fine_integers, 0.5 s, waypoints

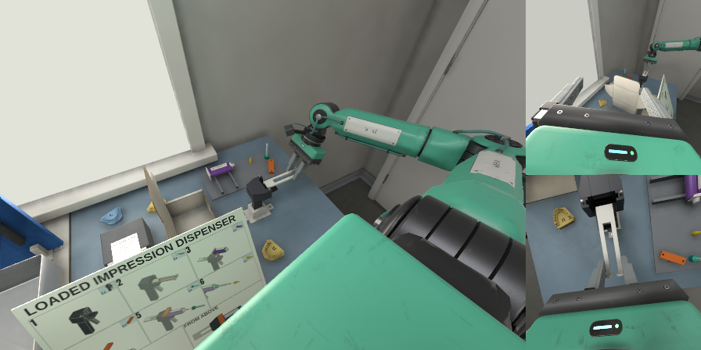R 462 -475 140, 8 41 -91, 98 -19 0, 29. L 554 200 434, 33 -93 -18, -94 -30 -17, 110. Base. Head -40 47. Camera 115 -52 698, 52 -44 -73, -64 -77 0
46179,-47478,13959,-21865,-17941,-4732,2895,55392,20006,43401,15311,-13035,14551,11000,0,0,0,-6987,8132

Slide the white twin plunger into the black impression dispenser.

46845,-44101,13735,-21803,-18053,-4830,2340,55401,20002,43403,15300,-13034,14564,11000,-4,-8,0,-6983,8131
